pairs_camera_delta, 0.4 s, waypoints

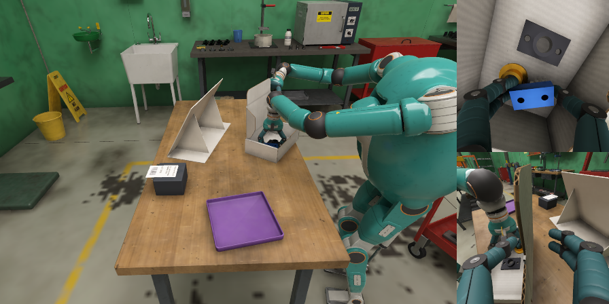R 184 -272 1314, -49 74 -47, -85 -27 46, 50, tips 0 -34 146, 12 33 146, -12 33 147. L 205 -31 1269, 1 84 54, 97 12 -21, 55, tips 0 37 145, 12 -31 146, -12 -38 146. Base. Camera 1495, -2 -84 -54

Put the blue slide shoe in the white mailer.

R: position x=-1 y=+0 z=+1 rotation rx=+0.0 ry=+0.0 rz=+0.0 thumb thumb_x=+0 thumb_y=+0 thumb_z=+0 index index_x=+0 index_y=+0 index_z=+0 middle middle_x=+0 middle_y=+0 middle_z=+0 | L: position x=+0 y=+10 z=+5 rotation rx=-0.2 ry=+0.3 rz=-0.4 grip=-15 thumb thumb_x=+0 thumb_y=-13 thumb_z=-2 index index_x=+0 index_y=+4 index_z=+0 middle middle_x=+0 middle_y=+12 middle_z=-2 | base forward=+0 left=+0 turn_left=+0.0
